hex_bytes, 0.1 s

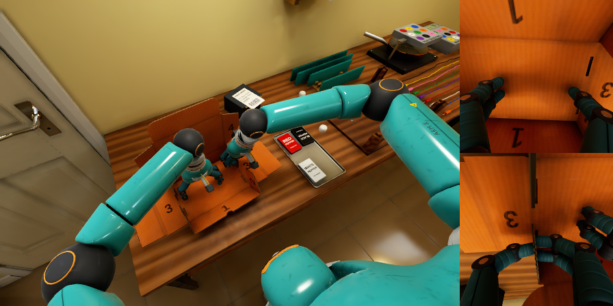R 6 596 395, -20 96 18, -83 -7 -55, 0, tips 0 -10 129, 12 5 131, -12 6 129. L -99 613 296, 1 100 0, -86 1 -52, 103, tips 0 61 145, 12 -59 146, -12 -60 146. Base. Camera 631, -1 82 58, 100 1 0

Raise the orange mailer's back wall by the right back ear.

8117FD80C800800800FEF8008008008008008008008008008008008008008008004C9800800800800800800800800800800800800
